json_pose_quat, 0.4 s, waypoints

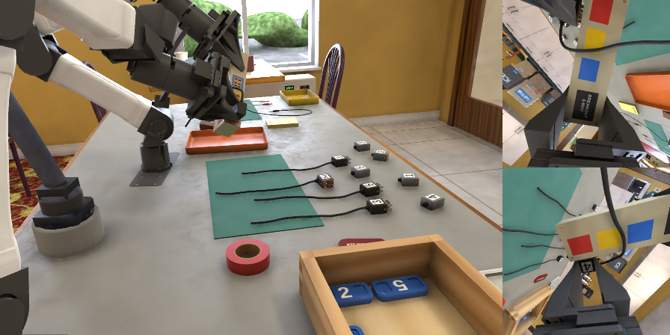R 258 183 157, 83 34 -44, 10 69 72, 24. L 252 287 209, 76 2 -65, -52 62 -59, 52. Camera 332 -541 342, -6 92 -38, 100 4 -5
{"right": {"position": [0.258, 0.183, 0.157], "rotation": [0.421, 0.228, 0.817, 0.323], "gripper": 0.024}, "left": {"position": [0.252, 0.287, 0.209], "rotation": [0.379, -0.398, 0.817, -0.174], "gripper": 0.052}}

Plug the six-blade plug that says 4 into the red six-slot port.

{"right": {"position": [0.257, 0.185, 0.153], "rotation": [0.414, 0.240, 0.814, 0.328], "gripper": 0.015}, "left": {"position": [0.254, 0.289, 0.207], "rotation": [0.374, -0.396, 0.821, -0.169], "gripper": 0.043}}
